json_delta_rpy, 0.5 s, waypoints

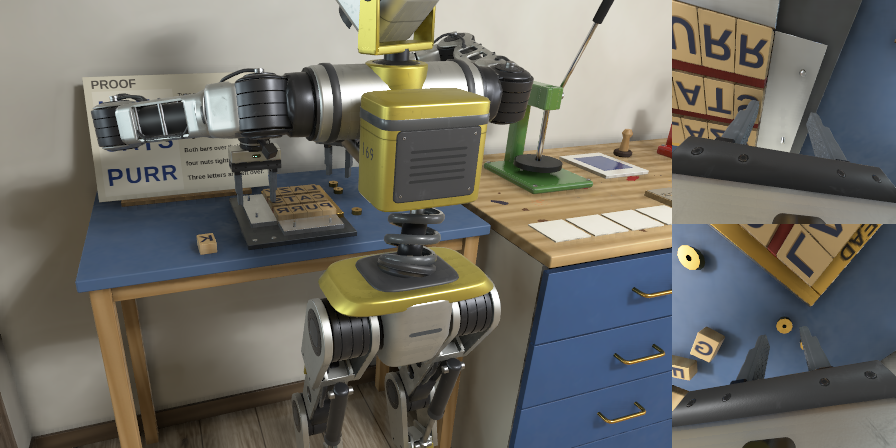R 456 -45 60, 0 0 -100, 64 76 0, 41. L 357 188 49, 0 0 -100, 0 100 0, 65. Base. Camera -779 378 490, 87 -29 -41, -32 -95 1

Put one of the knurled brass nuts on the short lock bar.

{"right": {"position": {"x": -0.6, "y": 0.0, "z": 0.1}}, "left": {"position": {"x": 0.0, "y": 0.0, "z": 9.6}}, "base": {"forward": 0.4, "left": 0.0, "turn_left": 0.0}}
